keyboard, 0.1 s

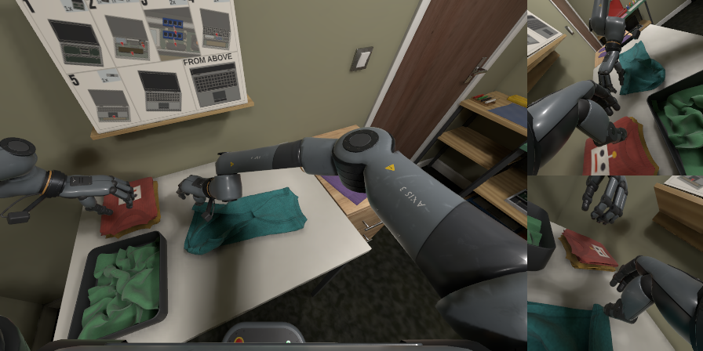R -254 573 395, -33 93 17, -83 -37 41, 35, tips 16 21 123, 26 72 125, 6 71 125, -15 72 121. L -422 489 308, 5 100 3, -86 6 -51, 36, tips 17 -21 124, 26 -73 125, 6 -73 125, -15 -73 121. Base. Head 0 49. Camera 640, 0 75 66, 100 0 0

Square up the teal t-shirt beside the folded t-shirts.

R> d4 r5 s5 q1 l1 z3 L> d4 f1 w2 x1
